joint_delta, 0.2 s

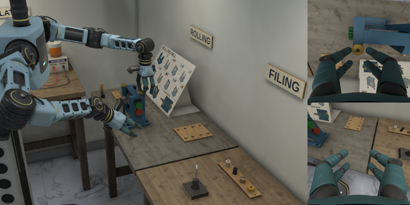R joints 24 82 -56 130 28 -28 135, 461 -218 977, 66 38 -64, 50 -87 0, 47, tips 19 -31 131, 19 32 131, -19 31 131, -19 -31 131. L joints 70 23 -71 73 -111 94 153, 553 117 988, 0 0 -100, -30 96 0, 31, tips 19 23 131, 19 -24 131, -19 -23 131, -19 23 131. Torso joints 790. Base. Camera 386 -1447 1681, 12 89 -44, 99 -13 0

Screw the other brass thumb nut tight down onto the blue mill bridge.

R500500500500500500500499t500500500i500500500m500500500r500500500 L495503506505495503572499t500500500i500500500m500500500r500500500 B500500500
